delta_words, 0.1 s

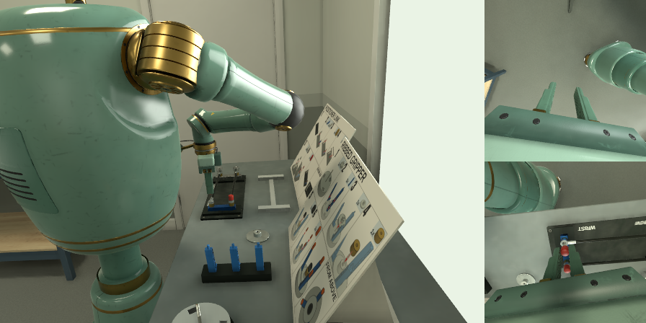R -134 420 963, 0 100 0, -9 0 100, 15. L -521 335 1197, 0 100 0, 33 0 -94, 36. Base. Camera 508, -3 33 94, 100 8 0

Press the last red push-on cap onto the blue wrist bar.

R left 1 down 6 near 1 close 15 L right 0 B500500500
